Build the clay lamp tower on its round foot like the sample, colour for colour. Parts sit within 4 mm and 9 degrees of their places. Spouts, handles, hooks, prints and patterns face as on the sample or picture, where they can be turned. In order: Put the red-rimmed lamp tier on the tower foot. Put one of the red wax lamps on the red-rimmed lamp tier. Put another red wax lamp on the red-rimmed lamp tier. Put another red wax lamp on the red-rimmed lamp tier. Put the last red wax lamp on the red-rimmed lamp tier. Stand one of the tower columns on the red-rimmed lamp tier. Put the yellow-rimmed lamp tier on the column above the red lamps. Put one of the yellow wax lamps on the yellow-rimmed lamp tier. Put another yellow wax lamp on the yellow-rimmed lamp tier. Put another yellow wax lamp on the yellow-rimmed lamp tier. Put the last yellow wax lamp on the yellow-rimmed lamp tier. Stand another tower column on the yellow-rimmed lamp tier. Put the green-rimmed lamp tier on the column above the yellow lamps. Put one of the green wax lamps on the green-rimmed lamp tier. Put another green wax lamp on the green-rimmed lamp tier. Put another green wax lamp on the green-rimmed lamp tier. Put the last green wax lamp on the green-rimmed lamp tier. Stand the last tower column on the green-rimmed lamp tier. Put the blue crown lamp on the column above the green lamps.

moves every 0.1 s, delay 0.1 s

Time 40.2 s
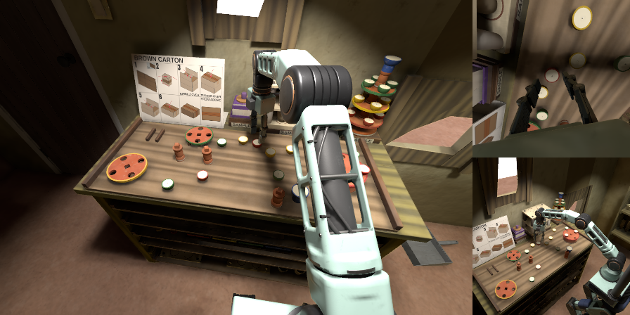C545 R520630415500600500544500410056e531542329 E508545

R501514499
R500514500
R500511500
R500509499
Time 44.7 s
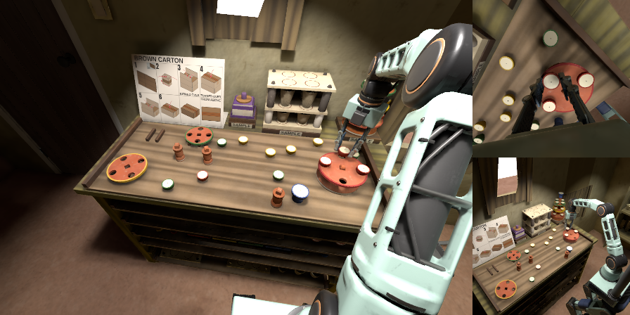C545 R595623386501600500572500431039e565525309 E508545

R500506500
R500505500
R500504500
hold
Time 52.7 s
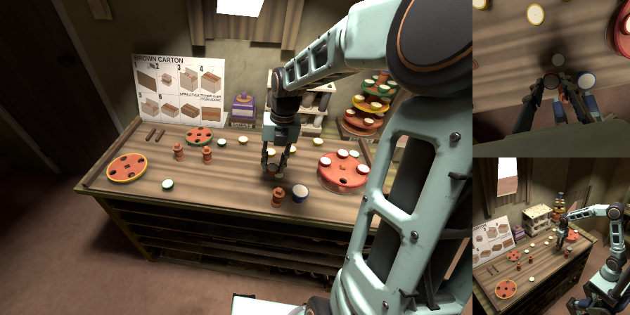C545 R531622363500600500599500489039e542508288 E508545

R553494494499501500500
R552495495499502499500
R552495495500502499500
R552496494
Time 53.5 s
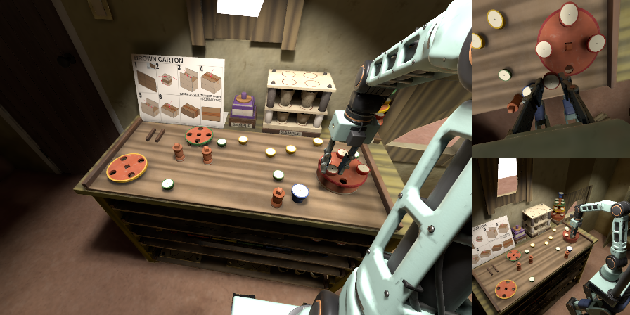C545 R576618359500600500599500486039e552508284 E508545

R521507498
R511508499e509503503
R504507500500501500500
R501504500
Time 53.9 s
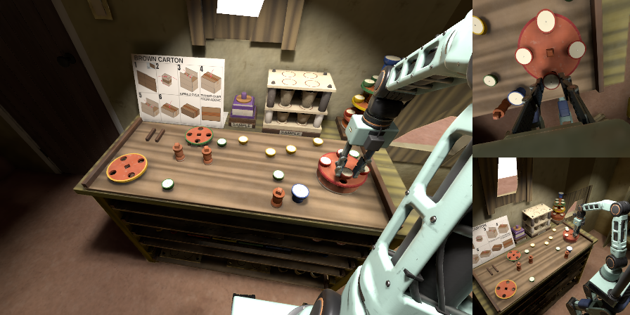C545 R586621358501600500599499486039e557509286 E508545

hold
hold
R500502499
R501504498
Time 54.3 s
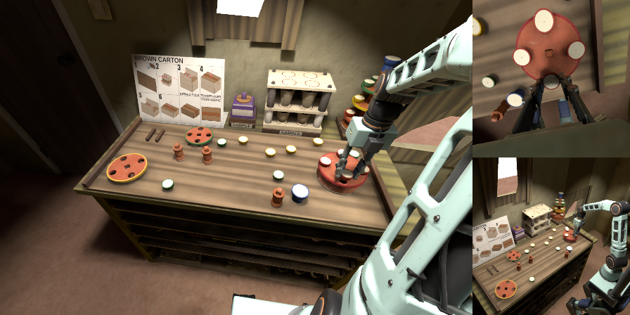C545 R586622358501600500599499485039e558510286 E508545

R501507498
R501508499
R500507500
R500505500
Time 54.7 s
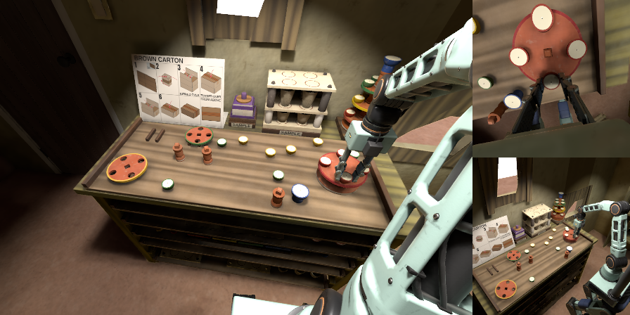C545 R587625357501600500599499485039e558510287 E508545

R500504500
hold
R500501500
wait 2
R500500500500500500512
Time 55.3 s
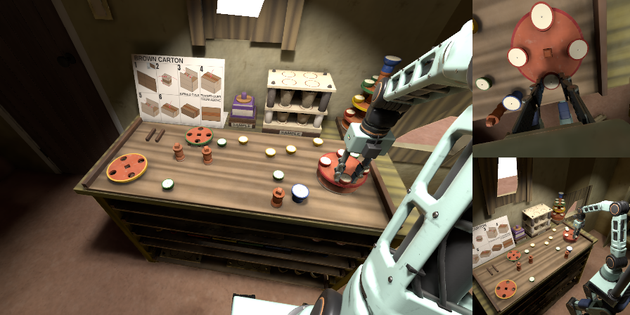C545 R587626357501600500599499485039e559510288 E508545

hold
hold
hold
hold
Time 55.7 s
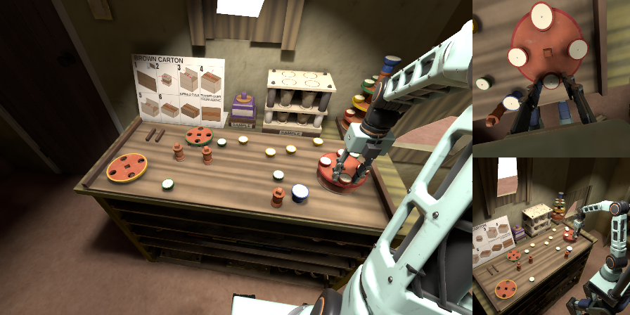C545 R587626357501600500599499485051e559510288 E508545

hold
R500495500
R500489500
R499484500
R495482499
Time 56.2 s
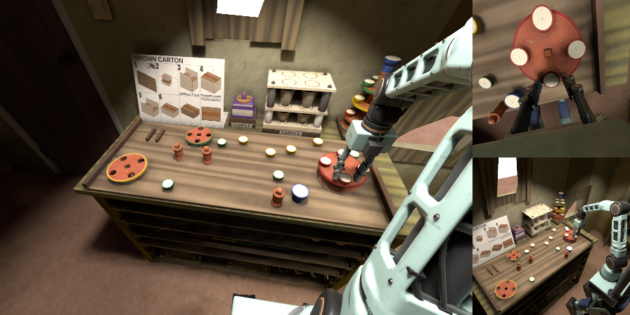C545 R587623357501600500599499485051e558510287 E508545

R485484497500501500500
R473488495
R461492492500502500500
R452495490500502500500
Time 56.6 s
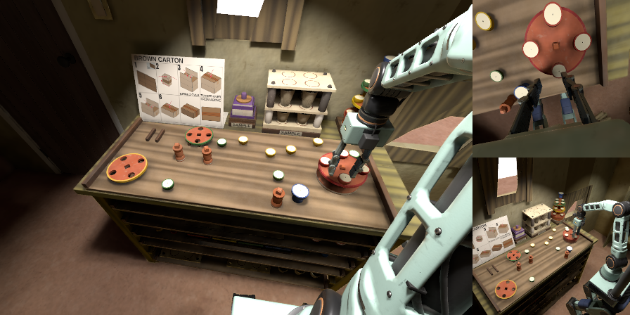C545 R578617355501600500599499484051e554507282 E508545

R448497489500502500500
R447499489499503500500
R448501489499503501500
R450502490500502501500
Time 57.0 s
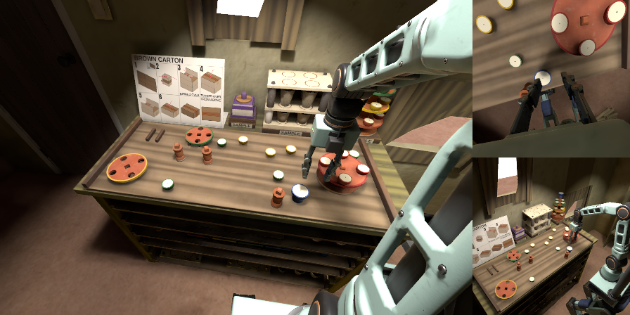C545 R556616351502600500598498480051e545504275 E508545

R454502491500502501500
R460503492
R468504493500501501500
R477505495
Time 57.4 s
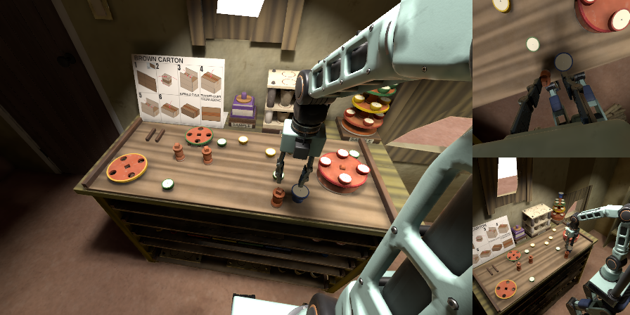C545 R537617347501600500597499477051e540502271 E508545

R486505497
R492505499
hold
hold
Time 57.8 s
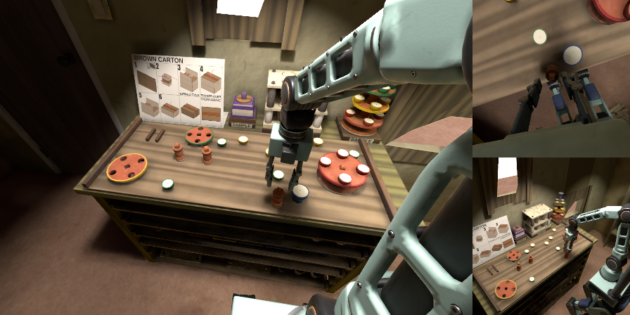C545 R531619345501600500597499477051e539502271 E508545

hold
R500504499
R500509499
R500515499
R500519499
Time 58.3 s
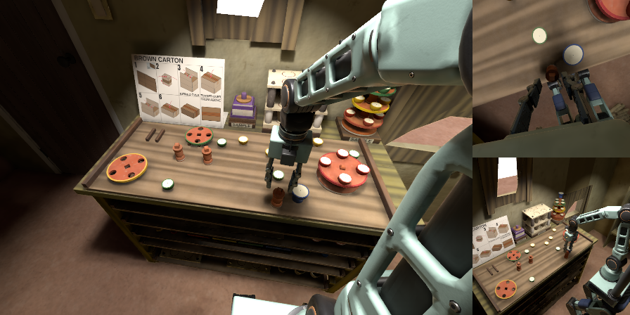C545 R531621345500600500597500477051e539503272 E508545

R500520500
R500519500
R500516500
R500513500
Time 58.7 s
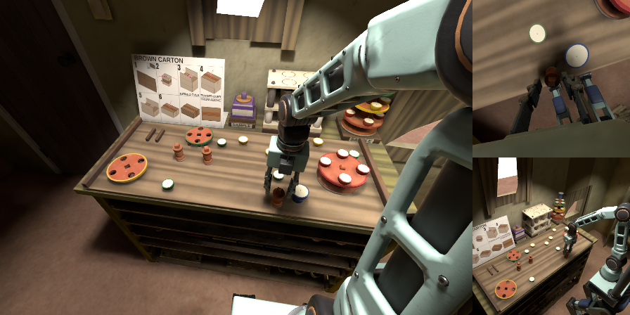C545 R532630345500600500597500477051e540504277 E508545

R500510500
R500508499
R500505500
R500503500500501500473
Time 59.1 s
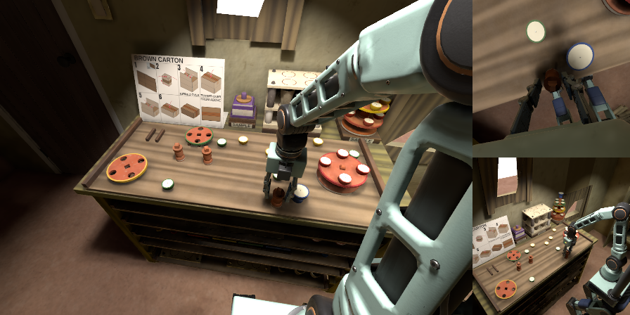C545 R531634345500600500597500477051e541505281 E508545

hold
R500501500
hold
hold
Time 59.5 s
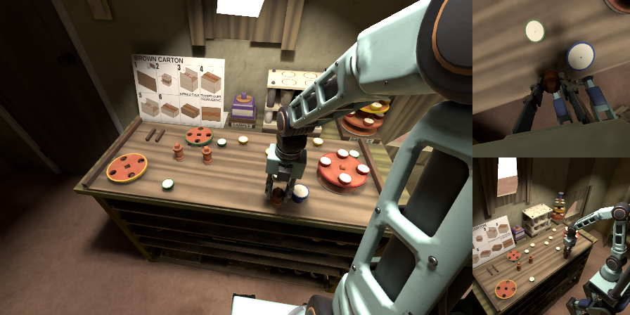C545 R531635345500600500597500476035e541505281 E508545

hold
hold
R500495500
R501488500500499500500
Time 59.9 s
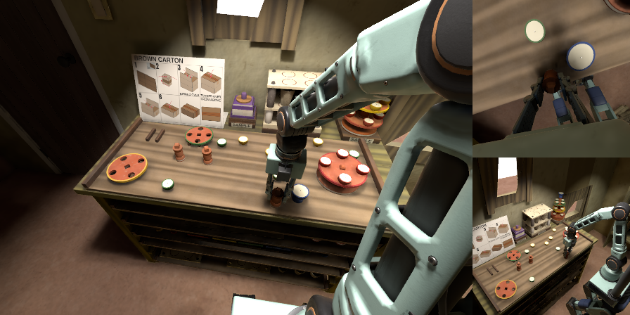C545 R531635345500600500597500476034e541505281 E508545

R502477501
R504467502500498500500
R513462506500497500500
R523463510499496500500
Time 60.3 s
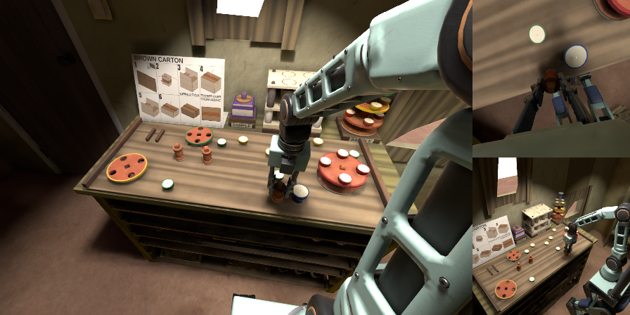C545 R532626345500600501598500478034e540503275 E508545

R534469515499497500500
R542476519500497499500
R547482521500496499500
R548487521500496500500
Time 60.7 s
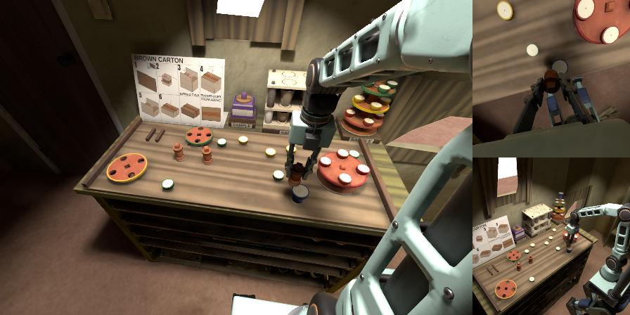C545 R546612351500600500599500483034e542503273 E508545

R549491521500496500500
R550493522500496499500
R549496522500496499500
R547499521501497499500e524512521
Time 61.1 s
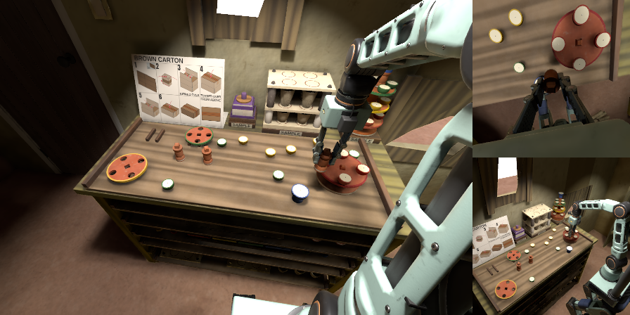C545 R567607361500600499599500489034e549506282 E508545

R543503518501497499500
R537505516501497499500
R527509512
R519512508
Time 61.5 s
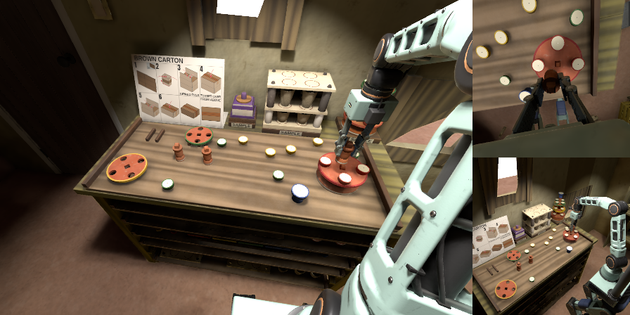C545 R586608369501600499600499494034e559511290 E508545

R509511504
R503507502500500500500
R500504500
hold
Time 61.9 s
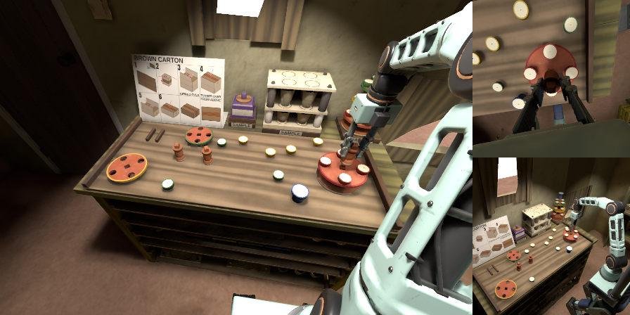C545 R591613372501600499600499495034e562514294 E508545

R500500500
hold
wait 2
R500501500
R500503500
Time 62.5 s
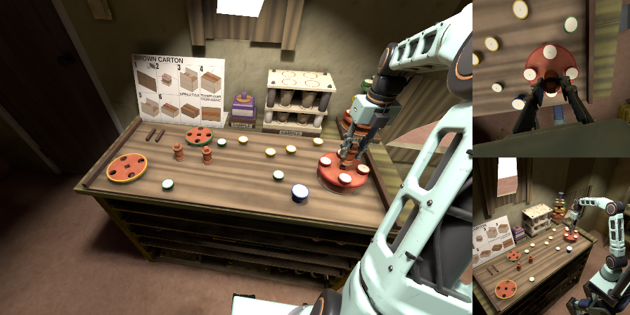C545 R591613372501600500600499495034e562514294 E508545

R499505500
R499505500
R500505500
R500505500
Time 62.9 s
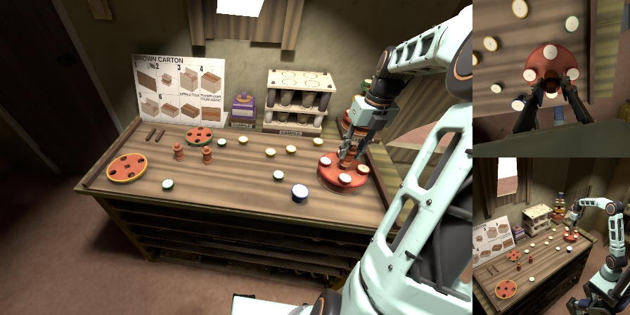C545 R591615372501600499600499495034e562515295 E508545

R500505500
R500505500
R500506500
R500506500
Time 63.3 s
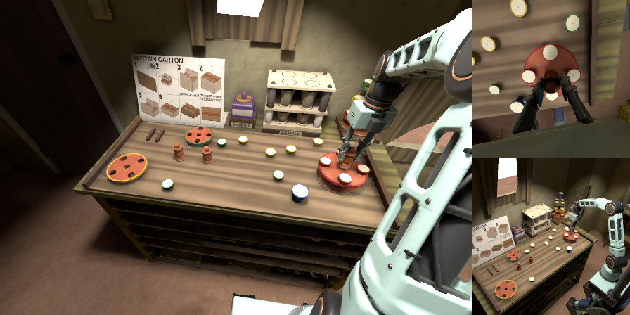C545 R591617372501600500600499495034e563515295 E508545

R500506500
R500504500
R500503500
hold
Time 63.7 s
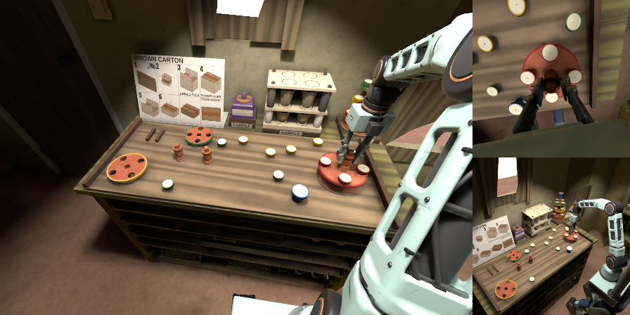C545 R591620372501600499600499495034e563516296 E508545

hold
hold
R500500500500500500513
hold
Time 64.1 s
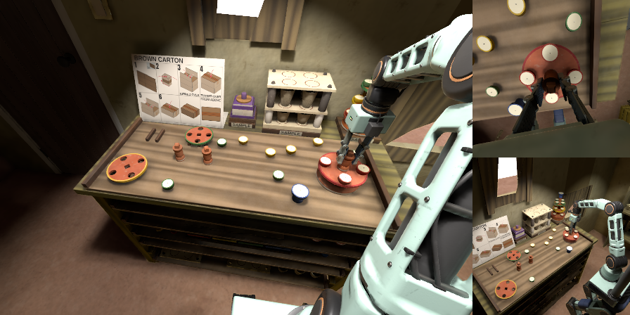C545 R591620372501600499600499495035e563516296 E508545

hold
hold
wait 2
R500495500
R500488500
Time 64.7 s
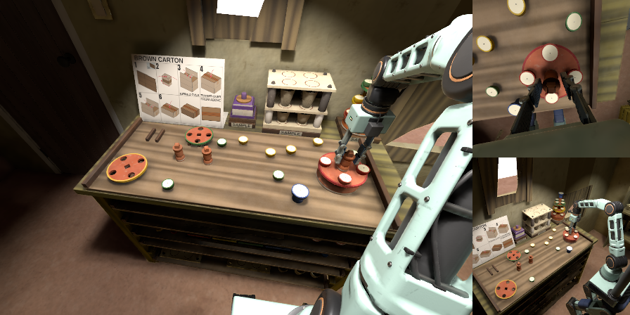C545 R591620372501600499600499495048e563516296 E508545

R500478500
R499470500
R498468500501499500500
R494470500502498500540
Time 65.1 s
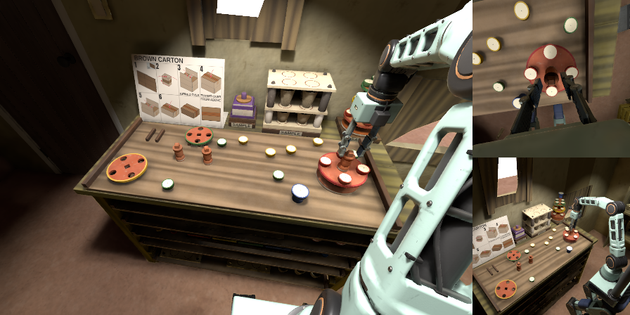C545 R591610372501600500600499495048e562514294 E508545

R484477501502497501540
R471484502502496501539
R459491503503496501500
R450496503504495501500
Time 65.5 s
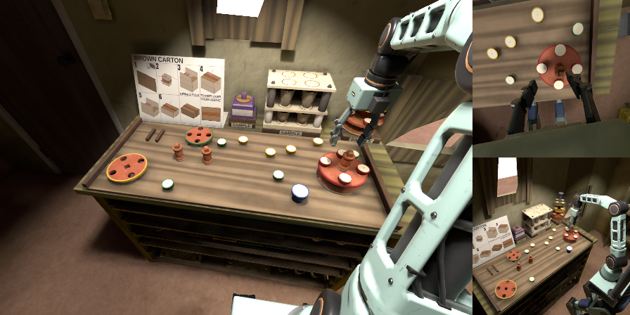C545 R582601372500600504600500500080e557511289 E508545

R447500502504495501500
R446502502504494502500
R446503503504494502500
R447504503504495502500
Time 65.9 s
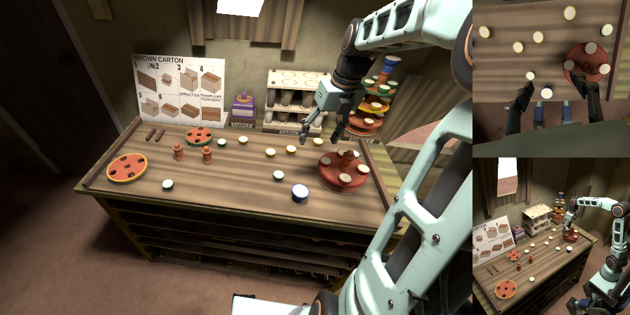C545 R556601373497599510600502509089e548506282 E508545

R446505502503495502500
R447505502504494501500
R448506503504494501500
R447507503504495502500
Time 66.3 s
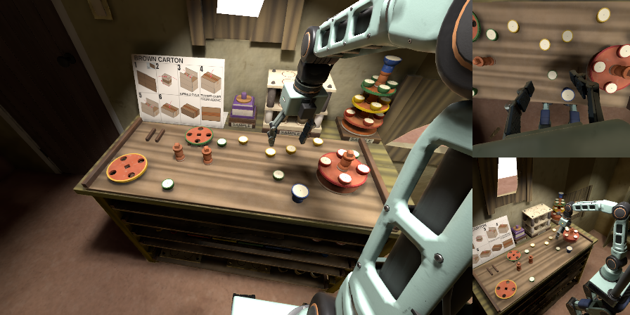C545 R533603374495599516598502517089e543505281 E508545

R447508503504495502500
R447507502504494502500
R448507502504494502500
R446508503504494502500
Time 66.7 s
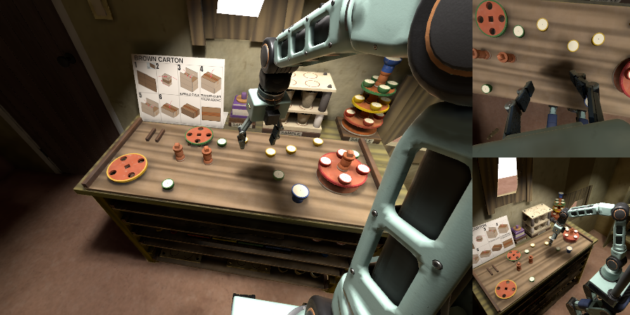C545 R513606375492598520597503524089e540505282 E508545

R447508503504495502500
R447508503505495502500
R448508502505494502500
R448508502504494502500
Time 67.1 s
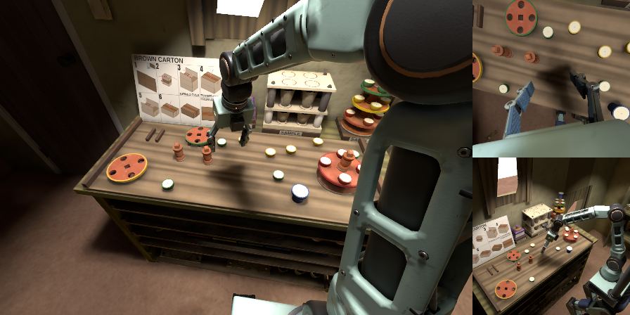C545 R489610376488596525595503532089e535507286 E508545

R447508503504495502500
R448509503504495502500e486509517
R447509502504494502500e484510518
R447509503505494502500e480511516
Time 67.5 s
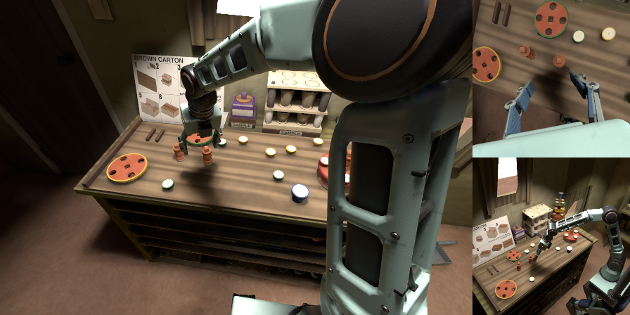C545 R467614377484594529592503540089e529510293 E508545

R447509502505495502500
R448510502504495502500
R448510503504494501500
R447510503504494501500
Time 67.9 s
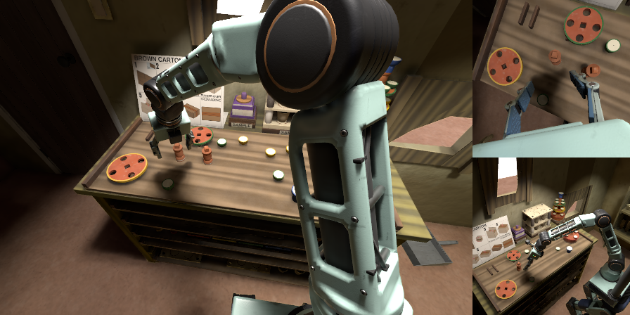C545 R444618378479592534588503548089e519516300 E508545

R447510502505495502500
R449510502505495502500
R450510502504494502500
R451511503504495502500
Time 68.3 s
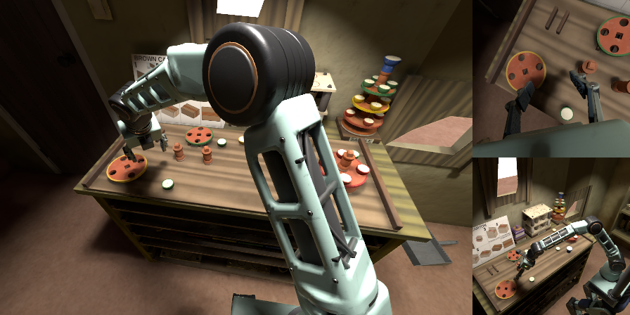C545 R418623379474589537583501556089e502526306 E508545

R456510503504495502500
R461509502504496502500
R470508502
R477507501501499501500
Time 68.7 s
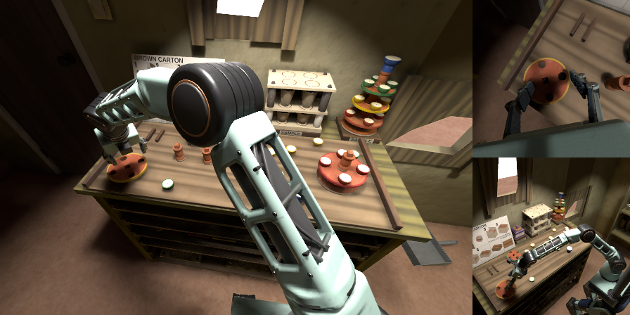C545 R402627379471587540580499560089e494533308 E508545

R486506501
R492505501
hold
hold
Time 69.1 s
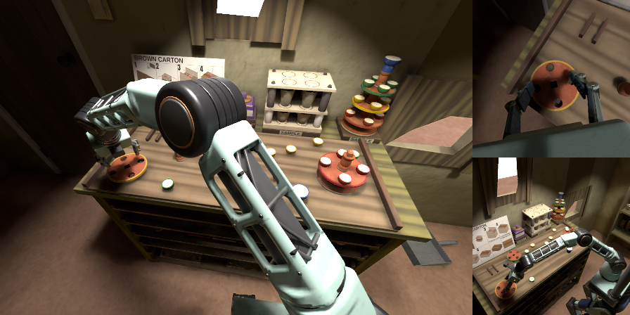C545 R396629380470587540580500561089e488538309 E508545

hold
R500504500
R500508500
R501512500500501500500
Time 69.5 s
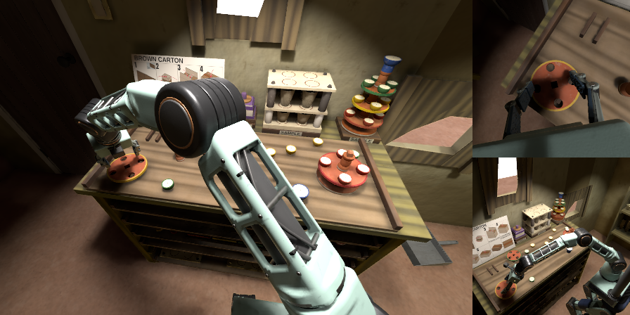C545 R396630380470587540580500561089e488539309 E508545

R501513501
R500512500
R500510500
R500508500
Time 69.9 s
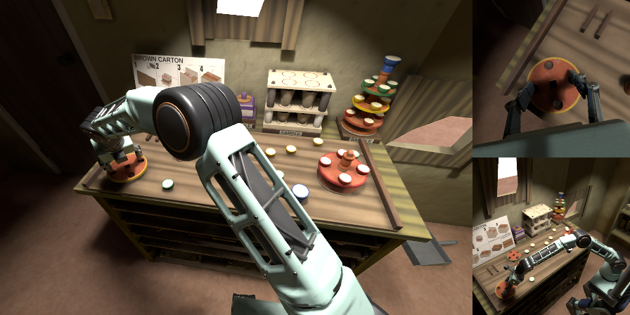C545 R397635380470587540580500560089e487540309 E508545

R500506500
R500504500
R500501500500500500476
R500501500
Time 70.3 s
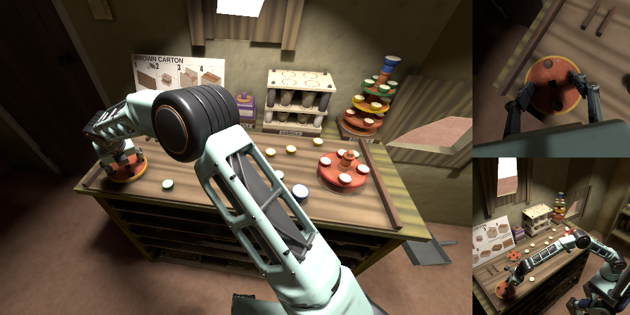C545 R397637380470586540580500560089e486541309 E508545

R500501500
hold
R499502500500500500500
hold
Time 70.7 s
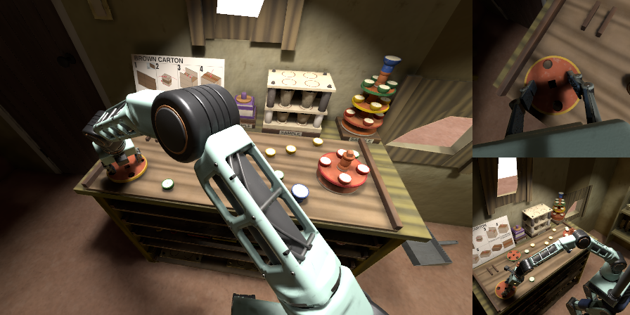C545 R397637380470586541580499560077e486541309 E508545

hold
hold
hold
R500497500
R500491500
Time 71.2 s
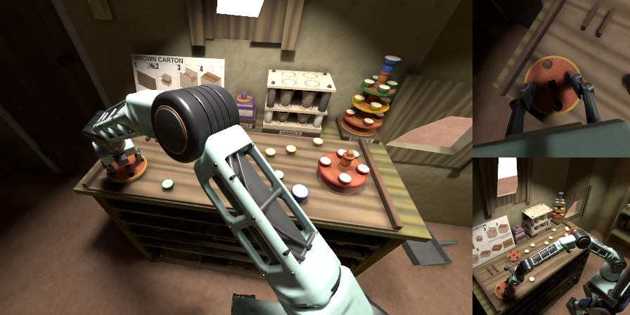C545 R397637380470586541580499560077e486541309 E508545

R503479500500502500500e506491498
R508470500500504500500e509486495
R519467499500505500500e515478491
R531470498500506500500e521472488
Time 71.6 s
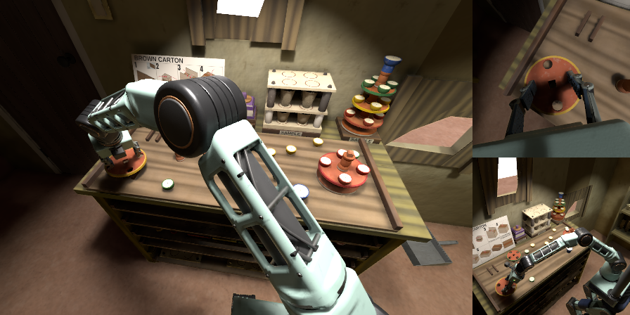C545 R399628380472586542582500557077e489538308 E508545

R542474498500507500500
R548478497500507500500
R551482497500507499500
R552485498500507499500
